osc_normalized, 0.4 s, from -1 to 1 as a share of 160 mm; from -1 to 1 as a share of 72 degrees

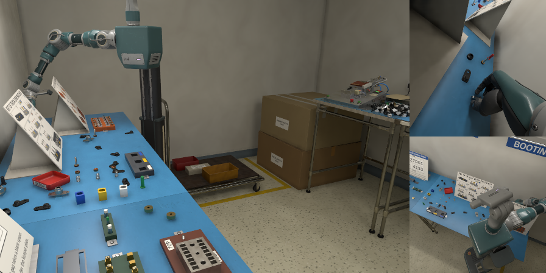R 313 -547 919, 4 -5 -100, 81 59 0, 7, tips 15 31 125, 15 63 125, 6 44 74, -10 40 66, -22 40 59. Base. Camera 1547 970 1389, -89 -34 -30, -36 93 1

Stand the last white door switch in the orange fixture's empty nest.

[0.001, -0.001, -0.005, 0.000, 0.000, 0.000, 1.00, 0.000, 0.032, 0.003, 0.001, -0.030, 0.000, 0.000, 0.000, 0.000, 0.000, 0.000, 0.000, 0.000, 0.000, 0.000, 0.000, 0.000, 0.000]
